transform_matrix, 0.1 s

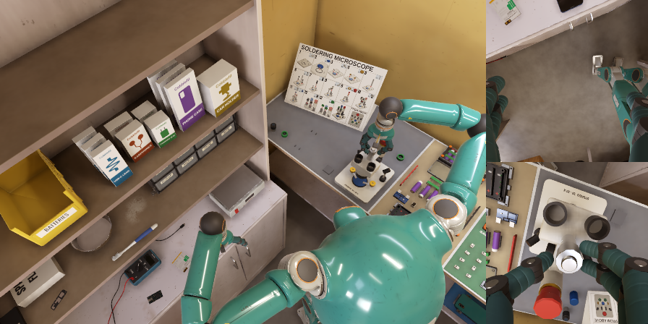R 381 -236 231, -1 1 -100, 70 72 0, 28, tips 0 -23 145, 12 22 147, -12 21 147. L 223 421 204, 0 0 -100, 0 -100 0, 126, tips 0 75 145, 12 -74 147, -12 -74 147. Base. Camera -198 390 1350, 54 -11 -84, -33 -94 -9
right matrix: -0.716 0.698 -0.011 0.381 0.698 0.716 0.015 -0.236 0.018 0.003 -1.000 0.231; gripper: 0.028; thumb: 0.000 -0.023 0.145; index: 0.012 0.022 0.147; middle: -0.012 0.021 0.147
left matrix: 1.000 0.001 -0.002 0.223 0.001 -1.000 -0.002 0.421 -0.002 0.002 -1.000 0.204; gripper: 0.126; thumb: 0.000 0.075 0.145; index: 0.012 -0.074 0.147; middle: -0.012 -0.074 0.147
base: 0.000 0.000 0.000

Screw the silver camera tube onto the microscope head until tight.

right matrix: -0.681 0.732 -0.009 0.382 0.732 0.681 0.020 -0.235 0.021 0.007 -1.000 0.232; gripper: 0.019; thumb: 0.000 -0.018 0.145; index: 0.012 0.017 0.147; middle: -0.012 0.015 0.146
left matrix: 1.000 0.000 -0.003 0.223 0.000 -1.000 -0.003 0.421 -0.003 0.003 -1.000 0.204
